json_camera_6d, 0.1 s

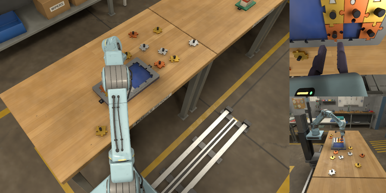R -159 -136 1247, -1 55 83, -59 67 -45, 26. Base. Camera 1060, 1 -55 -84
{"arm": {"position": [-0.159, -0.136, 1.247], "rotation": [0.805, 0.498, -0.323, -0.593, 0.668, -0.450], "gripper": 0.026}, "base": [0.000, 0.000, 0.000]}

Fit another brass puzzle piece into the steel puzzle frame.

{"arm": {"position": [-0.159, -0.136, 1.248], "rotation": [0.805, 0.498, -0.323, -0.593, 0.667, -0.450], "gripper": 0.026}, "base": [0.000, -0.015, 0.000]}
